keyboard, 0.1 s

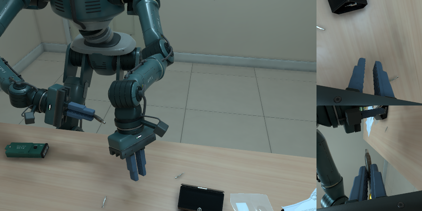R -195 504 655, 96 19 -21, -24 94 -25, 7. L -51 563 494, 11 96 -27, -67 -13 -73, 16. Camera 631, 0 58 81, 100 0 0

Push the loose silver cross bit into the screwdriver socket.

R> x7 L> d10 w4 i1 q6 j1
